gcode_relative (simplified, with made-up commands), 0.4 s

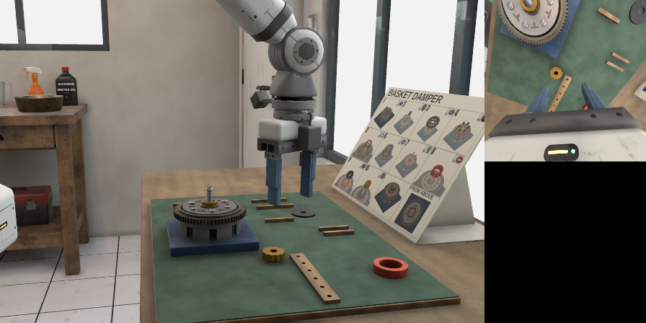R 616 168 943, -1 0 -100, 77 64 -1, 65. Base. Camera 522 -593 1155, 2 98 -21, 100 -2 0

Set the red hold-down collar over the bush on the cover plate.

G91 G1 X80.5 Y-31.1 Z-24.1 A0.0 B0.0 C0.0 S65.3
